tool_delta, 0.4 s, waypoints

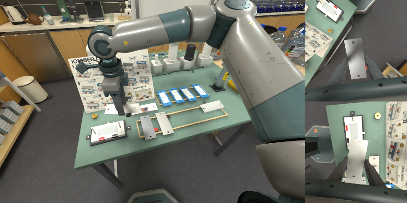R -127 370 333, 1 100 0, -5 0 100, 55. L -537 218 319, 0 100 0, -49 0 -87, 55. Base. Camera 1335, 0 71 70, 100 0 0

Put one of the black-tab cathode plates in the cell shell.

R593477568499501474489 L499500500500500500489 B500500500
